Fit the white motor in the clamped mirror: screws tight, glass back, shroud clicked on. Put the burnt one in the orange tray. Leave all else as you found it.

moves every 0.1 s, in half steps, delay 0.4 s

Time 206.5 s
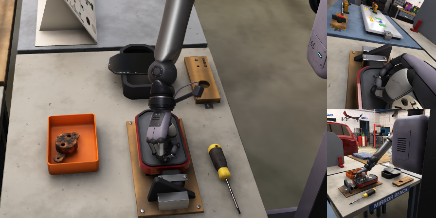C542 R517730467539588473450496413002t515529591i515549592m505537562r492534555e530641547

hold
Rt500505498i500496498r500500497
Rm500500497
Rr500500498
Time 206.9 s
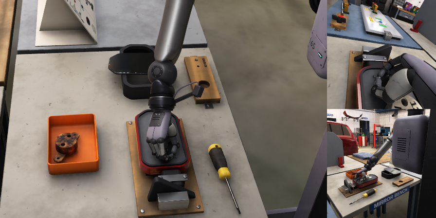C542 R516730467539588473450496413000t515528591i516546592m505537562r492534555e530641547

Rm500500497r500500498
hold
Rm500500497r500501498
hold
hold
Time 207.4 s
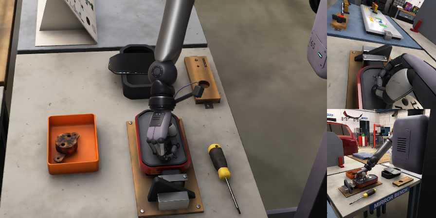C542 R517731467539588473450496413000t514529590i516546591m505537558r492534552e530641547

R501494498
R501486498m500501500r500501499
R501476498t501503499
R501468498t501502499i501497499m500500501
R503456499m500500502r500500501
R503450499r500499502
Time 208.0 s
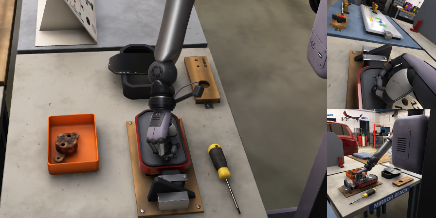C542 R517730467539588473450496413000t514529590i516546591m506537554r492535549e530641547

R503460499i500498499
hold
hold
hold
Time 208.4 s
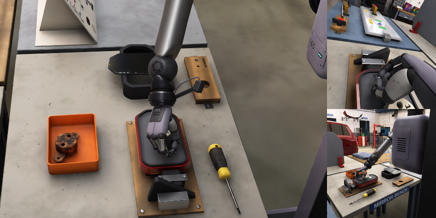C542 R516726467539588473450496413000t515529590i516545591m506537555r492536549e531637547

R501498498
hold
R504486512506496513500
R510466534516492536500
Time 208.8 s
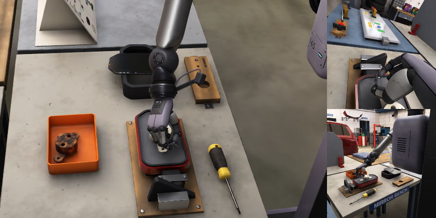C542 R517721467539588473450496413000t515529590i516545591m506537556r492535550e531632548

R514460572526490553500
R521474611529488560500
R522494643529488560500t500503499
R522508659528488557500t500504499i500497499
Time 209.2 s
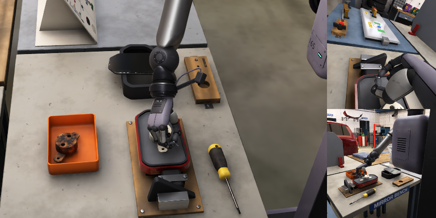C542 R517720468536590475451495413000t515529590i516545591m506537556r492535550e532631548

R523512665526490556500t500504498r500501499
R524514663528490555500t501505498i501496498m500500499r500501498e581502620
R527514662528490555500m500500498e596514623
R527516662529488556500r500501498
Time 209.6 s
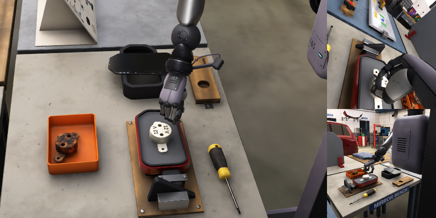C542 R519717488505600492459495409000t515529590i516545591m506537556r492535550e538620558

R531518660529488556500m500500498
R532520654528490555500t500505497e616518583
R537522650529490553500e584496547
R541522647529490553500e534478509
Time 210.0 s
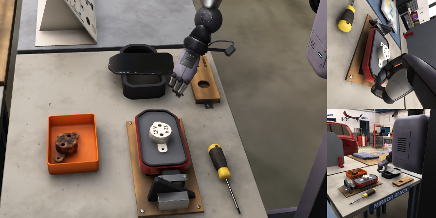C542 R521719516473596506465497406000t515529591i516545591m506537555r492536549e551619578

R547526642528490550500e494484491
R551534627523490542500e486512496
R552546602516492531500
R544558577t500505498
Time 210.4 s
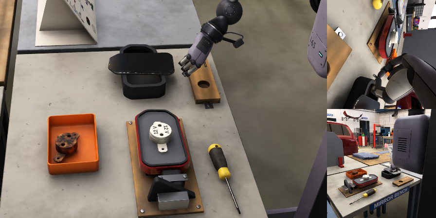C542 R526722542444581518471502404000t515529591i516545591m506537553r492536548e570622593

R535556550t500503498i500498499
R522538525m500500502r500499501
R509518508r500499502
Rm500500503
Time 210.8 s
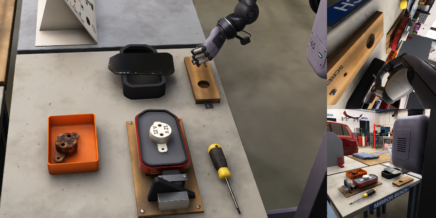C542 R533727563426563524475507403000t515529591i516545591m506537553r492536548e570623593

hold
hold
Rr500499501
hold
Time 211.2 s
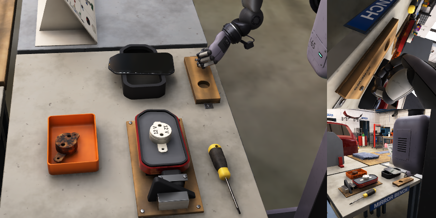C542 R537734568425561524475508403000t515529590i516545591m506537555r492535549e573630596

R498498499
R497498498
hold
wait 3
R503502499
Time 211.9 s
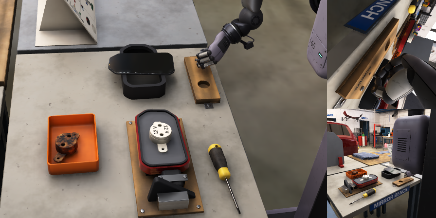C542 R537734568425561524475508403000t515529590i516545591m506537557r492534550e573630596

R503506499
R503508499
R501508498
R501508498
R501510498
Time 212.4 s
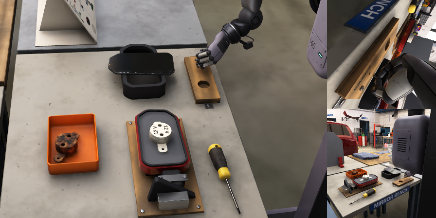C542 R537734568425561524475508403000t515529590i516545591m506537557r492534550e573630596

R500510500
R500508500
R501506498
hold
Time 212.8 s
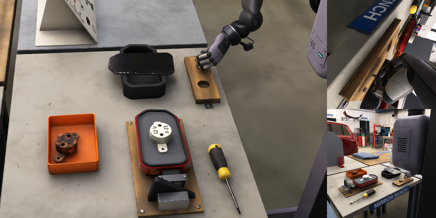C542 R537735568425561524475508403000t515529590i516545591m506537557r492534550e574632597

hold
hold
Rt500502499i500499500
Rt500501500
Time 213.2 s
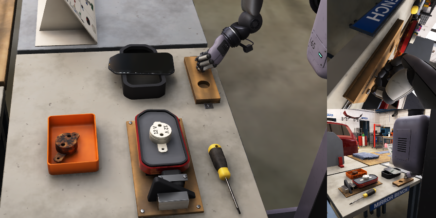C542 R537737568425561524475508403000t515529590i516545591m506537557r492534550e575634598

Rt500499500i500501500
Rt500498500i500502500
Rt500496500i500504500
Rt500495500i499508500m500500501r500500501
Rt500497500m500499503r500499503
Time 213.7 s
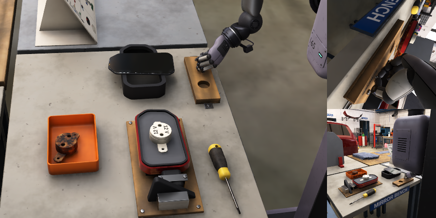C542 R537737568425561524475508403000t515529590i516546592m506537557r492534550e575634598

Rm500499504r500499504
R498496499m500500504
R498480499498504499500r500500502
R499462497493508496500
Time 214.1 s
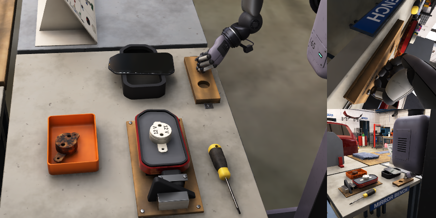C542 R537737568425561524475508403005t515525591i515550592m506537557r492534550e575634598

R499458497486516489500m500500501r500500501
R499466497480524483500
R498478499472534473500
R498484499465542469500
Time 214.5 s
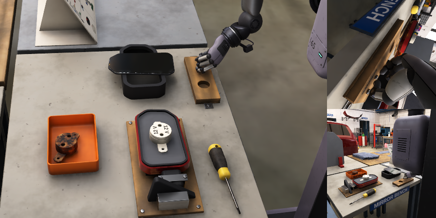C542 R537736568425561524475508404009t515524590i515554592m506537561r492533554e575633598

R497488498459550463500e496462488
R496490500455556458500e502466489
R496492500453558457500
R496494502452560456500e495468485
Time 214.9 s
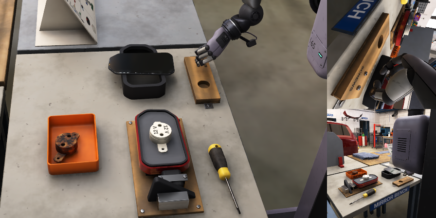C542 R537731568434570526464500407009t515524590i515554592m506537562r492533555e571625594

R496498502452560456500e485474482
R496502502452560456500
R496512502459550463500
R497520501470538472500
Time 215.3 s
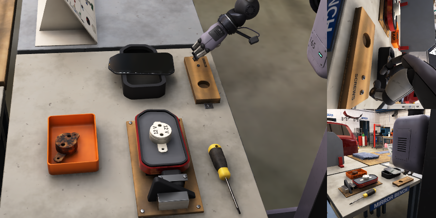C542 R537730568460589522436490424009t515524590i515554592m506537562r492533555e570619592

R500520500482522484500
hold
hold
hold
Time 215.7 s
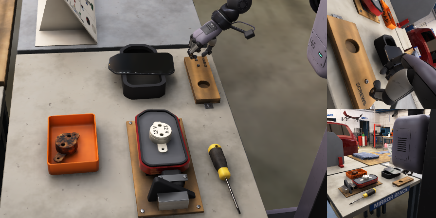C542 R538731568488599505413492452009t515524590i515554592m506537562r492533555e569616590

hold
R500512500
R500526500500502500500
R499532502
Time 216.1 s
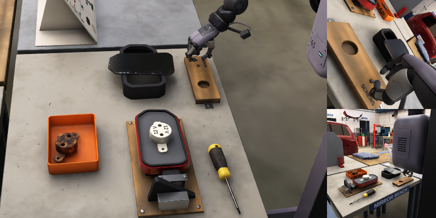C542 R538733568495600498408494461009t515524590i515554592m506537562r492533555e570618592

R500528500
R500516500
R501508498
hold
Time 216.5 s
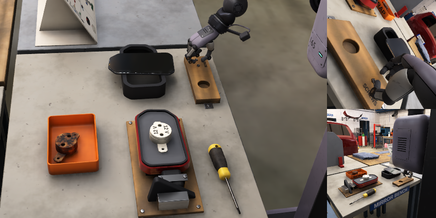C542 R538736568495600498408494462009t515524590i515554592m506537562r492533555e570620592

Rt500504500i500496500
Ri500495500
Rt500504500i501495500
Ri501495500
Ri501495500
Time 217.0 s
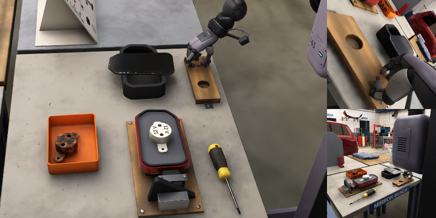C542 R538739569495600498408494462009t514524590i515554592m506537562r492533555e571624594

Rt500501500i500495500
Ri499500500
Rt500501499i500499499
R501498498t501503498i501497498m500500498r500501498
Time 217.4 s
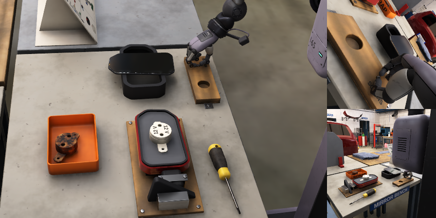C542 R538739569495600498408494462002t515528590i515549592m506537562r492533555e571624594

R501490498m500500497r500500497
R499476497i501496498
R499458497t500504499m500500497r500500498
R501446498i500496498r500500498
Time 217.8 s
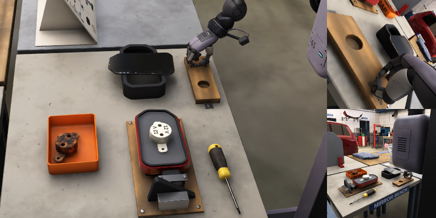C542 R538739569495600498408494462001t514529590i515547592m506537562r492533555e571624594

R501454498t500505498i500495498m500500497r500500498
Rt501506497i501494497r500500498
hold
Rt501507497m500500498r500501498
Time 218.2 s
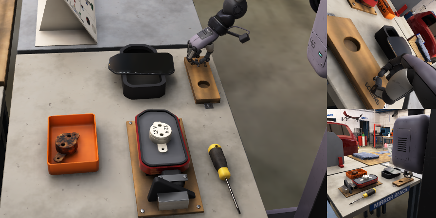C542 R538736569495600498408494462000t515529590i516546591m506537559r492534552e570621593

hold
hold
R482472461502498501500m500501498r500501498e477474472
R467450421502496501500e462454451
